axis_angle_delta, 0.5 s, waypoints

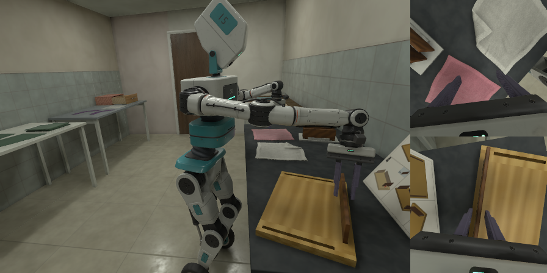R 635 -252 890, -2 -26 -97, -100 5 1, 36. L 302 432 939, 0 0 -100, -52 -86 0, 105. Base. Camera 511 -1020 1321, -44 85 -30, 90 44 -5

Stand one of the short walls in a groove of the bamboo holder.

right position: -2.0 -1.5 6.0; rotation: 0.36 0.00 0.93 6.2
left position: 3.6 2.0 0.4; rotation: -0.12 -0.38 0.92 5.1; gripper: 3.6
